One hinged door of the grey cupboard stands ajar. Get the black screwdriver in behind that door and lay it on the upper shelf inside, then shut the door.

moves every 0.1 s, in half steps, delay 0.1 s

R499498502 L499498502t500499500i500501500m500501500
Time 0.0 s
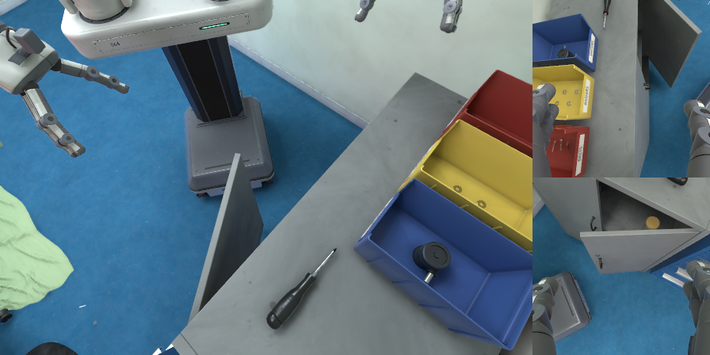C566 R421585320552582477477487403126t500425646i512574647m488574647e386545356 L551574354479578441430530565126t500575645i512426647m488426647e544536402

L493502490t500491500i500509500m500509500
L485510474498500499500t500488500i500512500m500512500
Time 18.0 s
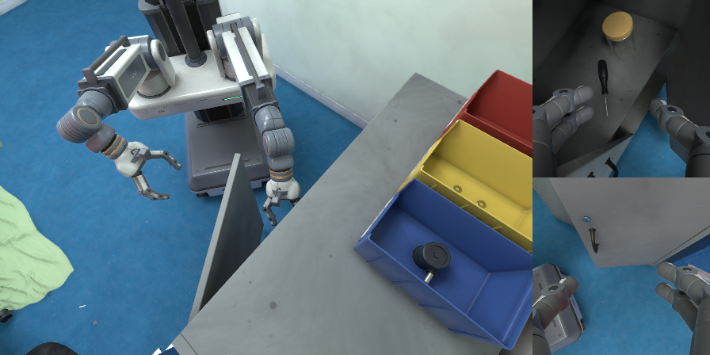C566 R421661320552582477478487403078t500448645i512542646m488542646e386619356 L500680296505576436405523520056t500537646i512464647m488464647e491637359

R515496500501504498500t500509500i500496500m500496500 L494420572500510509500
R531494498502510495500t500509500i500498500m500498500 L499420572500510509500
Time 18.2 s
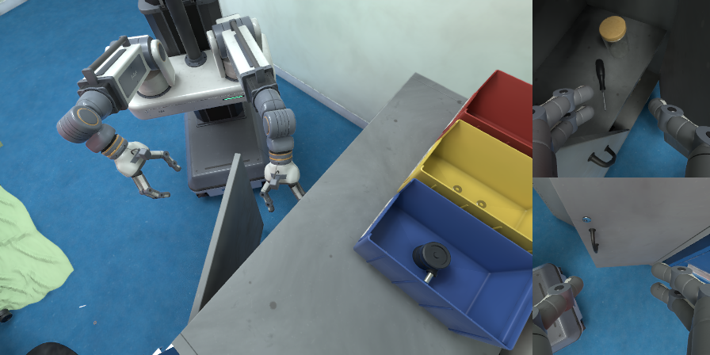C566 R421661320552582477478487403068t500453646i512538647m488538647e386619356 L499672304501577436405521523056t500537646i512464647m488464647e491631366

R548492495503516493500t500502500i500496500m500496500 L503422571501508512500
R562492494504520491500t500512498i500489498m500489498 L504422570503508512500
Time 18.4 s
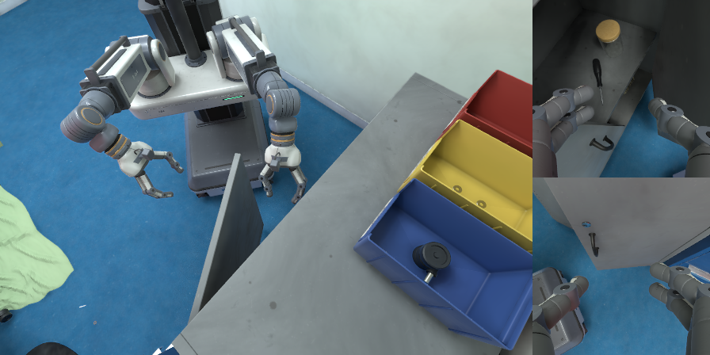C566 R426660319553581476472489405060t500460646i512536647m488536647e391619357 L499661314495576436405517528056t500537646i512464647m488464647e494621376

R569492493505522489500t500503500i500498500m500498500 L505424568503510512500
R568492495505522489500i500503500m500503500 L506428566503510512500
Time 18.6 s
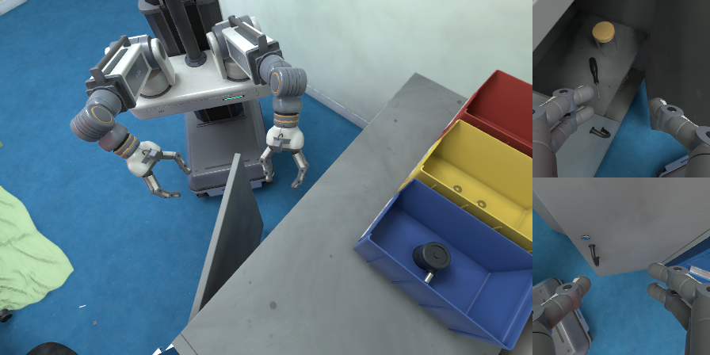C566 R431659318553580474467491406054t500462645i512533646m488533646e393620357 L499655320491577437405513530056t500537646i512464647m488464647e495618379

R563492495504520491500i500506501m500506501 L506436560501508512500
R556492496503518493500 L506444551502506510500
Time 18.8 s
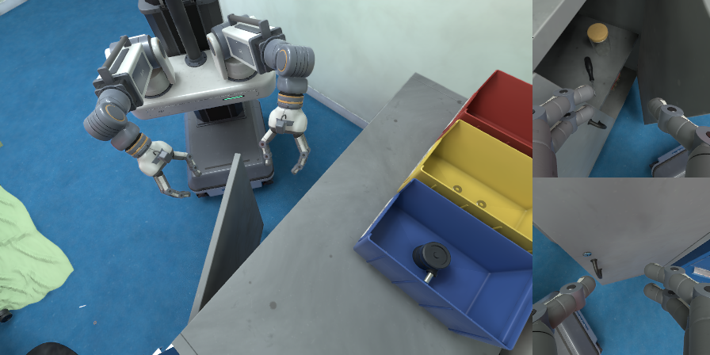C566 R439659318554579471459495409051t500464645i512532646m488532646e399620358 L499647327485577438406509533056t500537646i512464647m488464647e498612384

R546494499502516495500 L504454541503504508500
R538494499501514494500 L503462534503504508500
